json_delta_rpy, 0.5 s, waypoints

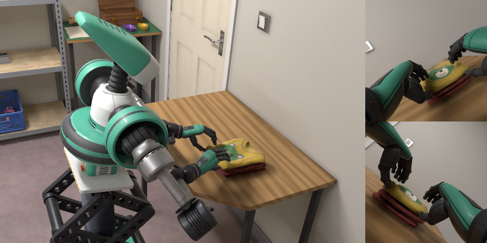R 457 -88 839, 84 13 -53, 51 14 85, 36, tips 15 21 124, 21 72 125, 4 72 125, -12 72 121, -27 74 109. L 467 25 843, 59 -29 -75, -75 13 -64, 36, tips 15 -21 124, 21 -72 125, 4 -72 125, -13 -72 122, -27 -74 109. Base. Camera -287 -1185 1799, 39 77 -51, 90 -43 5

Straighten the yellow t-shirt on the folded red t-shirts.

{"right": {"position": {"x": -8.3, "y": -4.3, "z": 22.0}, "rotation": {"roll": -1.3, "pitch": 3.2, "yaw": 1.0}, "thumb": {"thumb_x": 0.2, "thumb_y": 0.1, "thumb_z": 0.0}, "index": {"index_x": -0.1, "index_y": 0.0, "index_z": 0.0}, "middle": {"middle_x": 0.0, "middle_y": -0.1, "middle_z": 0.0}, "ring": {"ring_x": 0.0, "ring_y": 0.1, "ring_z": 0.0}, "little": {"little_x": 0.1, "little_y": 0.0, "little_z": -0.1}}, "left": {"position": {"x": -10.3, "y": 4.1, "z": 21.5}, "rotation": {"roll": 0.2, "pitch": 0.5, "yaw": 0.1}, "grip": 0.37, "thumb": {"thumb_x": -0.2, "thumb_y": -0.2, "thumb_z": 0.0}, "index": {"index_x": 0.1, "index_y": 0.1, "index_z": 0.0}, "middle": {"middle_x": 0.0, "middle_y": 0.6, "middle_z": 0.0}, "ring": {"ring_x": 0.0, "ring_y": -0.1, "ring_z": 0.0}, "little": {"little_x": 0.1, "little_y": 0.0, "little_z": -0.1}}, "base": {"forward": 0.0, "left": -0.2, "turn_left": 0.0}}
